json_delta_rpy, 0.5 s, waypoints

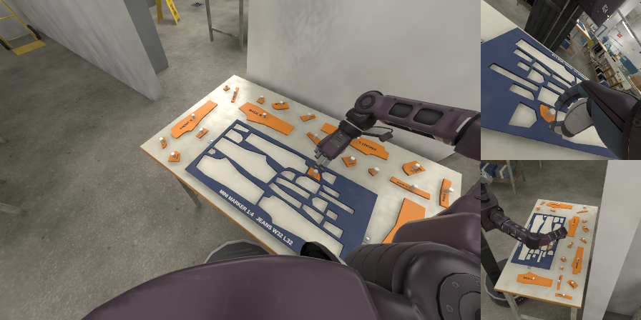R 365 -324 867, 0 0 -100, -48 88 0, 25, tips 12 20 105, 20 57 105, 5 58 105, -8 34 54, -18 33 48. Base. Camera 119 -13 1347, 53 -7 -85, -14 -99 0

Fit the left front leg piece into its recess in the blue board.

{"arm": {"position": {"x": 43.5, "y": -77.4, "z": 3.0}, "rotation": {"roll": -0.3, "pitch": 0.2, "yaw": -44.4}, "grip": 0.29, "thumb": {"thumb_x": 0.0, "thumb_y": 0.5, "thumb_z": 0.0}, "index": {"index_x": 0.0, "index_y": -0.4, "index_z": -0.4}, "middle": {"middle_x": 0.0, "middle_y": 0.0, "middle_z": -0.1}, "ring": {"ring_x": 0.0, "ring_y": 0.0, "ring_z": 1.3}, "little": {"little_x": 0.9, "little_y": 0.0, "little_z": 1.8}}, "base": {"forward": 0.0, "left": 0.2, "turn_left": 0.0}}
